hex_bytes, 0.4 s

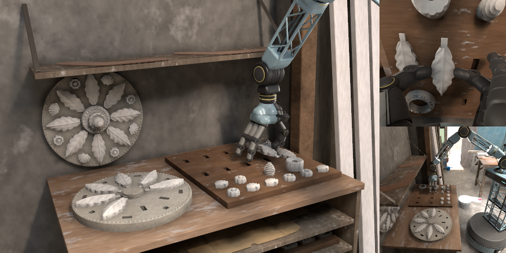R 258 481 1388, -1 100 0, -90 0 -44, 41, tips 0 -33 159, 30 97 175, 0 31 160, -30 105 172. Base. Camera 541, -1 27 96, 100 5 0

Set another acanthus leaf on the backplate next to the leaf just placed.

87AA0479A81A7FCB21D368008008008007F18068008008008007F3806800800800
